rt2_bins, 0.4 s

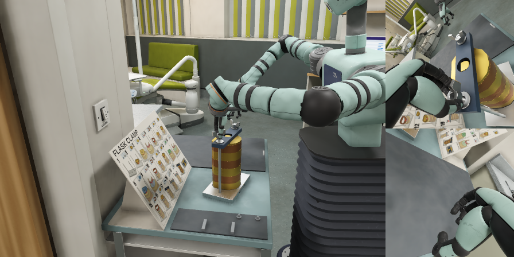R 440 -360 880, 0 0 -100, 77 64 0, 21, tips 13 16 91, 14 63 91, 6 36 63. L 507 167 1008, 2 -2 -100, -14 99 -2, 14, tips 12 -26 104, 17 -53 105, 4 -53 106. Base. Camera 500 1138 1396, 10 -93 -35, -100 -9 -4

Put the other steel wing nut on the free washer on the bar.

0 128 128 128 128 128 128 186 128 128 128 128 128 128 128 128 128 128 128 122 128 128 128 226 128 138 131 128 123 129 127 122 131 128 128 128
